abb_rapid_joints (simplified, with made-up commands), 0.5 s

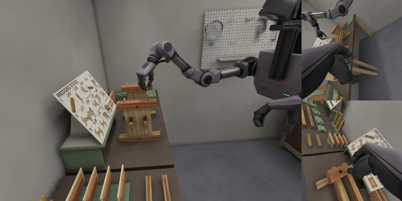R joints 80 0 54 15 -96 -18, 737 -224 1128, 4 1 -100, 91 42 5, 3, tips 15 37 124, 21 57 125, 5 54 125, -12 43 56, -28 40 51. L joints 40 42 140 92 -108 -13, 411 234 1074, 25 3 -97, -24 97 -3, 57, tips 15 -11 124, 24 -82 126, 5 -82 126, -14 -83 121, -36 -83 109. Torso joints 506. Base. Camera 950 564 1416, -26 -88 -40, -95 30 -5
T_ROB_R: MoveAbsJ [80.0,0.1,53.7,15.2,-96.4,-17.9], v10, fine, tool0;
T_ROB_R: g_MoveTo 3.5;
T_ROB_R: Set_thumb [15.0,37.0,123.7];
T_ROB_R: Set_index [21.3,56.8,124.9];
T_ROB_R: Set_middle [5.0,54.1,124.7];
T_ROB_R: Set_ring [-11.8,43.1,56.0];
T_ROB_R: Set_little [-27.8,40.4,50.7];
T_ROB_L: MoveAbsJ [39.7,42.0,139.8,91.8,-107.9,-13.0], v10, fine, tool0;
T_ROB_L: g_MoveTo 56.7;
T_ROB_L: Set_thumb [15.2,-10.8,124.2];
T_ROB_L: Set_index [23.7,-82.5,125.7];
T_ROB_L: Set_middle [5.0,-82.5,125.6];
T_ROB_L: Set_ring [-14.0,-82.5,121.5];
T_ROB_L: Set_little [-35.6,-82.8,109.1];
Set_torso [506.2];
Set_base [0.0,0.0,0.0];

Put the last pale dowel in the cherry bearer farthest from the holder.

T_ROB_R: MoveAbsJ [76.3,-0.1,57.8,16.4,-96.7,-19.1], v50, fine, tool0;
T_ROB_R: g_MoveTo 0.0;
T_ROB_R: Set_thumb [15.6,47.0,120.2];
T_ROB_R: Set_index [21.2,51.8,123.3];
T_ROB_R: Set_middle [5.0,49.8,122.9];
T_ROB_R: Set_ring [-11.6,42.7,55.9];
T_ROB_R: Set_little [-27.6,40.5,50.6];
T_ROB_L: MoveAbsJ [39.7,42.0,139.8,91.8,-107.8,-13.0], v10, fine, tool0;
T_ROB_L: g_MoveTo 56.9;
T_ROB_L: Set_thumb [15.3,-10.8,124.3];
T_ROB_L: Set_index [24.0,-82.7,125.7];
T_ROB_L: Set_ring [-14.0,-82.4,121.5];
T_ROB_L: Set_little [-35.2,-82.0,109.3];
Set_base [0.1,0.0,0.0];
